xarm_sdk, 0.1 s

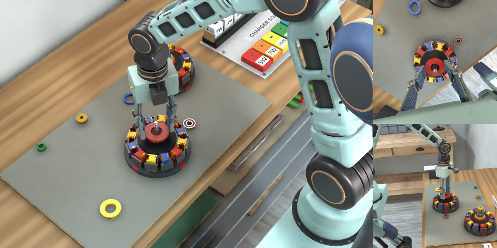R 461 40 104, -1 1 -100, -51 -86 0, 56. Base. Camera -116 623 1106, 41 -49 -77, -77 -64 0
arm.set_servo_cartesian([461.2, 40.1, 104.2, -179.7, 0.6, -30.4])
arm.set_gripper_position(345)
base.move(0.0, 0.0, 0.0)

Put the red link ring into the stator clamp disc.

arm.set_servo_cartesian([461.2, 40.1, 99.2, -179.7, 0.6, -30.4])
arm.set_gripper_position(288)
